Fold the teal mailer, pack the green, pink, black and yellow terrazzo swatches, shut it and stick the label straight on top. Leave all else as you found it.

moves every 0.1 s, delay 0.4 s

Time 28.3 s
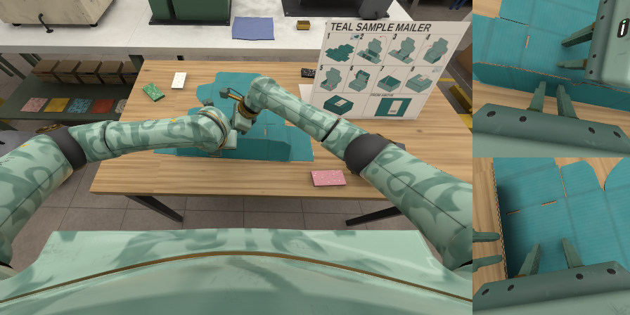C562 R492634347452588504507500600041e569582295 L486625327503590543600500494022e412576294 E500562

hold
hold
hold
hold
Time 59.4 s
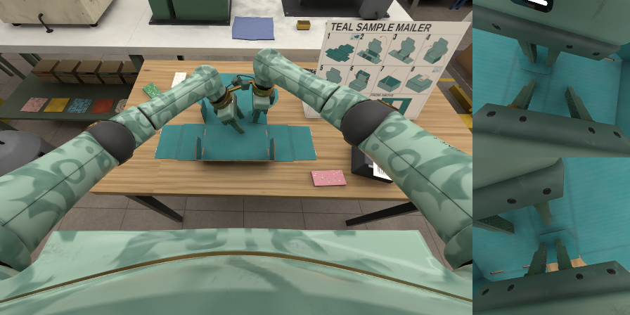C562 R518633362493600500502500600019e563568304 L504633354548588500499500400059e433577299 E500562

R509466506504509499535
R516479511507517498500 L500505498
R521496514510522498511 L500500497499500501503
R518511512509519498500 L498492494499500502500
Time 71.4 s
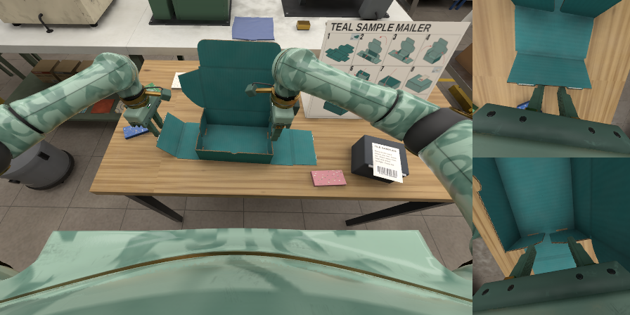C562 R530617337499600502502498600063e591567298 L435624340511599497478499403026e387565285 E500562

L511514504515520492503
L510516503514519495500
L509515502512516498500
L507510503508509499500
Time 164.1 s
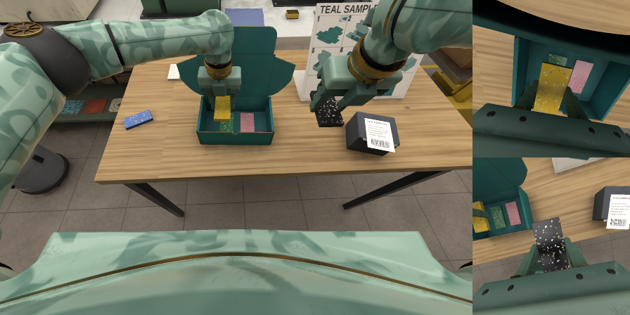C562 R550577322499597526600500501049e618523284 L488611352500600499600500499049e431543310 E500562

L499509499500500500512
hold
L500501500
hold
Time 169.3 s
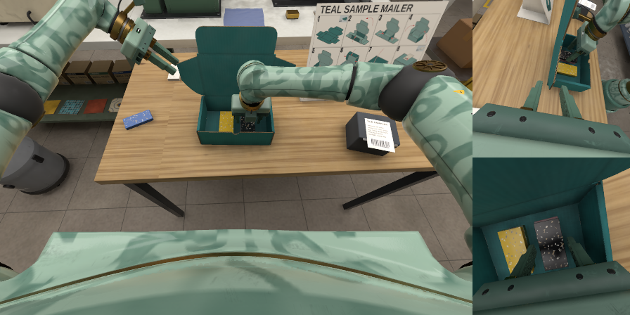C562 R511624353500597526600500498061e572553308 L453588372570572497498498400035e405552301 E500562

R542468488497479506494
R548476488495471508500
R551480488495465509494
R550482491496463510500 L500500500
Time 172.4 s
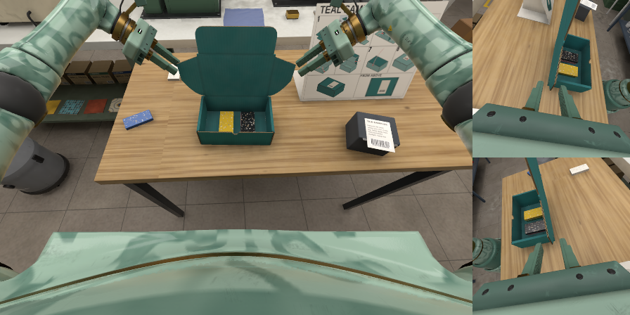C562 R547588371431572501503502600034e597552300 L454588372570572498498498400031e406552302 E500562

R496504499 L504504499
hold
hold
R500499499500500500476 L500499500500500500476
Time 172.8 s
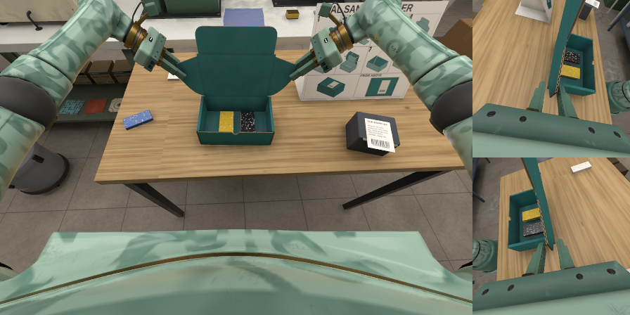C562 R542593371431572500502502600024e594554300 L459594372569572497498498400024e408555302 E500562

hold
hold
hold
hold
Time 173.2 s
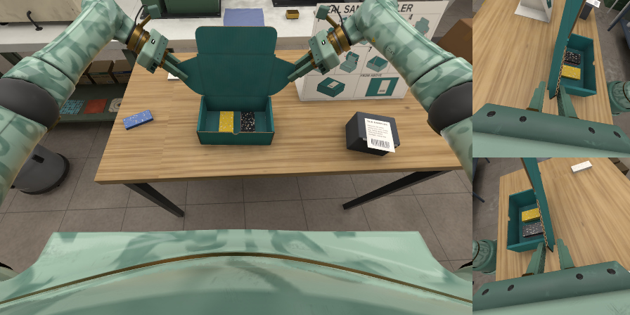C562 R541594371431572500502502600009e594555300 L460595372570572497498498400024e408556302 E500562

hold
R500500500
hold
hold
hold
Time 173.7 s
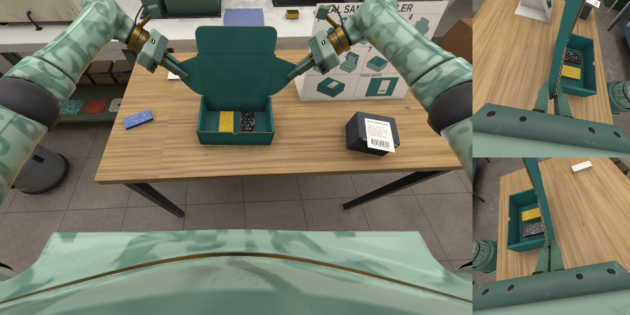C562 R541594371431572500502502600002e594555300 L460595372570572497498498400003e409555302 E500562

R499499498500504500500 L500499498500496500500
R499499496500509500500 L500499496500491501500e478504489
R498500493500515500500e527503483 L501500493500484501500e468506482
R497500490500521500500 L502500490499478501500
R496500489500525500500 L503500488499476501500
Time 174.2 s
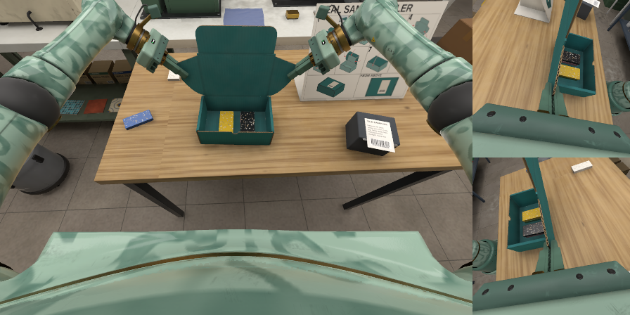C562 R541594371431572500502502600002e594555300 L460595372570572497498498400002e409555302 E500562

R495500489500526500500 L504501488499474501500
R494500489500527500500 L505501488499474501500
R493501490499527500500 L506501488499474501500
R492501491499526500500 L507502489499474501500
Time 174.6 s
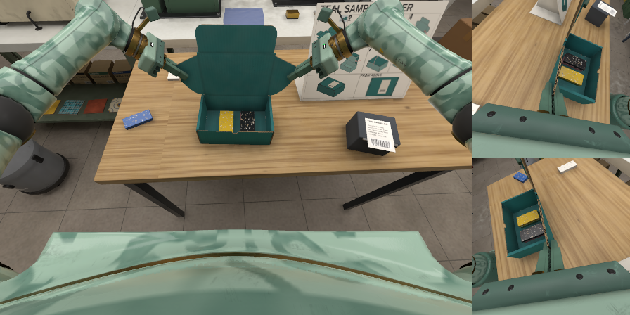C562 R541593369432572512520502598002e604556293 L460594370568572510517498401002e396558295 E500562

R492502491499526499500 L508503490499475501500
R491502492500526500500 L510503491499476501500
R490503493500526500500 L510504491499475501500
R490503494501526500500 L511505491500475500500
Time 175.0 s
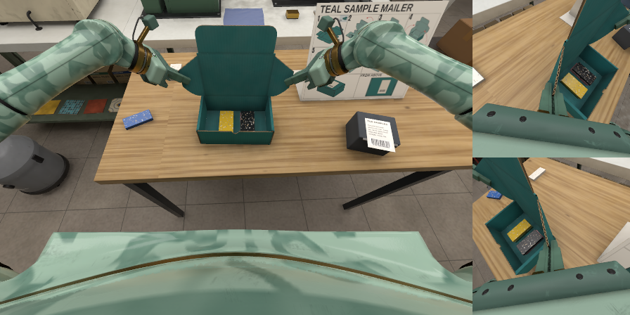C562 R538593363445573541561501579002e614554285 L462594365556572540559499419002e386557286 E500562

R490504494502526501500 L512506492501476500500
R490505495503526501500 L512507492502476499500
R490506496504526502500 L512508493503477499500
R491507496507524503500 L512510493505478498500
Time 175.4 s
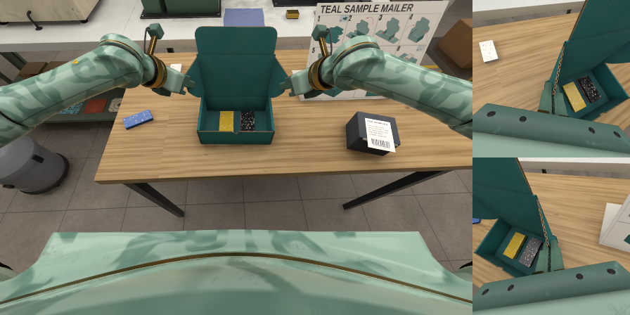C562 R535593359466571561587499549002e613556286 L465593361536571561586501449002e386559286 E500562

R492508496509521503500 L511512492508481497500
R495511494514516503500 L509515491513486497500
R498514493518511502500 L506518489517492498500
R499515490520506501500e494521487 L503520489519496499500
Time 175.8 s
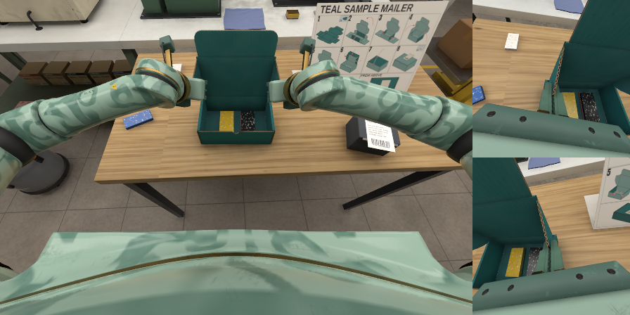C562 R530594356492566575599499512002e602564292 L470594358510565575599501486002e397566291 E500562

R500515490520503501500e497515489 L501521490519499499500
R500511492515501500500 L500518492514500499500
R500507495510500500500 L499514494508500500500
R500503498504500500500 L499510496502499500500
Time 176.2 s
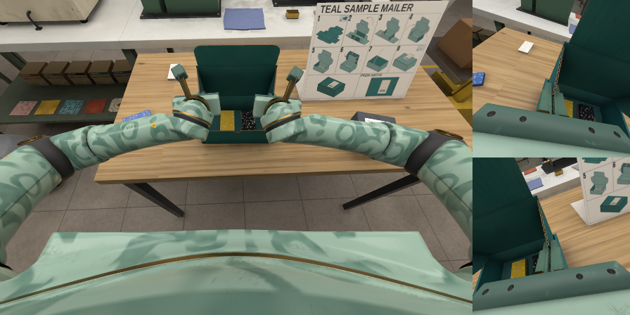C562 R527598353509546589599503489002e592576290 L473598353493545589600497509002e406579289 E500562

R500501499
hold
hold
L500500500500500500500
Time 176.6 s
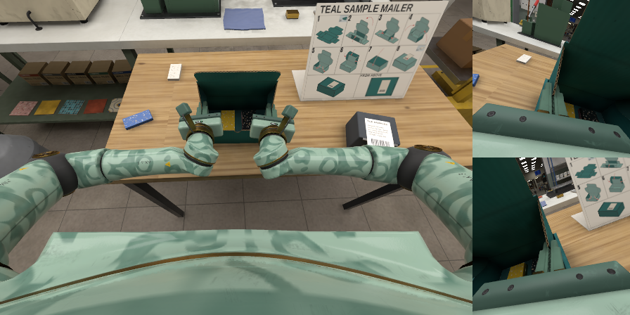C562 R526604349510521597599507488002e591582286 L473603350494520598599493508002e406584284 E500562

hold
hold
L499500499
L500499499500500500500
hold
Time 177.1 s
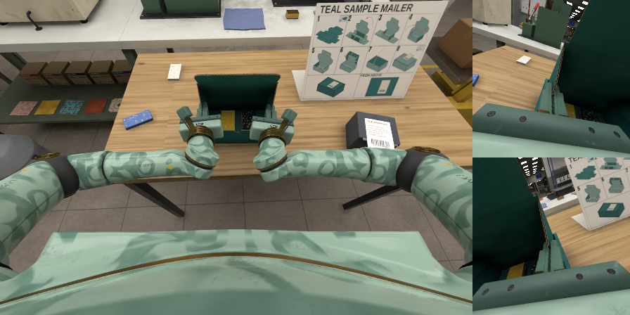C562 R527604349511520597599507488002e591582286 L474603350493518598599493508002e406585284 E500562

L500500500
hold
hold
L500499500500500500500
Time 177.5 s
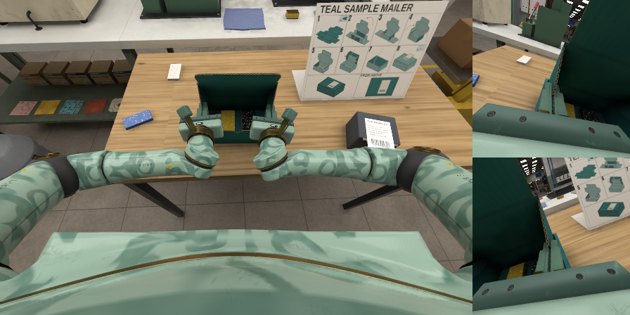C562 R527604349510521597599507488002e591582286 L474603350493519598599494508002e406585284 E500562

hold
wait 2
L500500499500500500516
hold
hold
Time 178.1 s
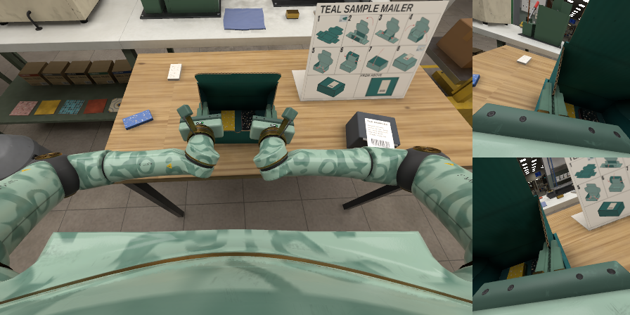C562 R527604349510521597599507488002e591582286 L474603350493520598599494508002e406585284 E500562

hold
L500500498
L499503494
L499504488499501500500
L499500481499502500500
L497495478500505501504
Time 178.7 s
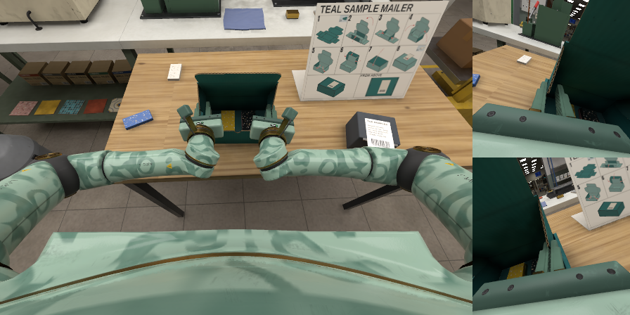C562 R527604349510522597599507488002e591582286 L474603350493520598599494508018e406585284 E500562

L491492481500511501500e471483496
L484489486500518501511e455462498
L477487492499524502500
L474483497495527506505
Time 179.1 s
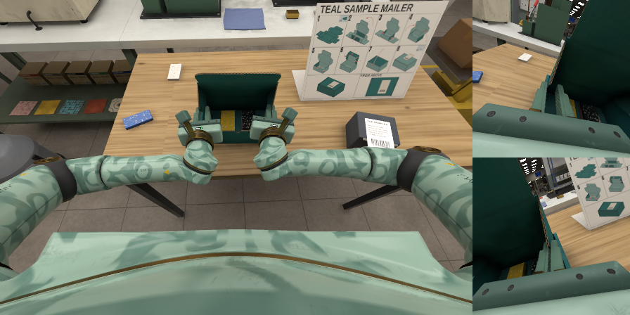C562 R527604349510521597599507488002e591582286 L473604346494521598600494507018e405586281 E500562

L479479502490523513500
L487475506486518520505e476436499
L493472509483513524500e494438512
L495470511482510528505
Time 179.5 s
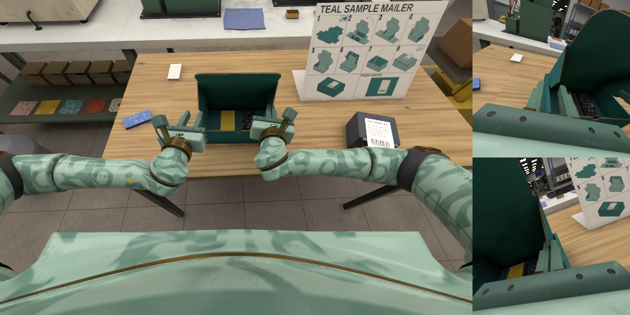C562 R527604349510521597599507488002e591582286 L467599338518522596598496482029e387572278 E500562

L496470510481509530500
L496469510481509531504
L497468510481509530500
L501469510482511529500
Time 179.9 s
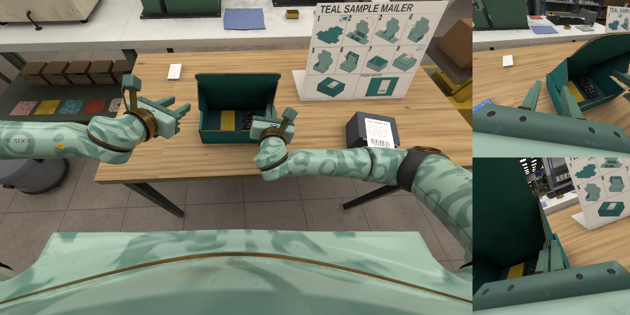C562 R527604349510521597599507488002e591582286 L461590341534546582588515455039e374545277 E500562

L513475511483516525500
L526482513484521520500
L538489515485525516500
L545493515486526512503
